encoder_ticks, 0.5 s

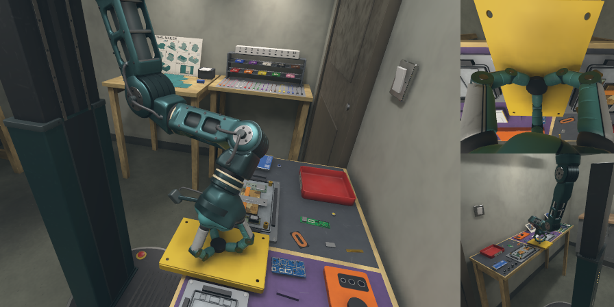R joints 21 11 79 -40 -95 -84, 384 -192 869, 0 0 -100, 49 87 0, 27, tips 0 -22 135, 18 11 135, -20 11 135. Torso joints 829. Base. Camera 463 -559 1305, -16 86 -48, 98 21 6
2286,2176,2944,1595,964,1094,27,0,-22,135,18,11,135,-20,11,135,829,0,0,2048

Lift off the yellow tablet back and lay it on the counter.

2277,2175,2913,1586,990,1120,12,0,-12,129,3,2,125,-4,2,125,829,0,0,2048
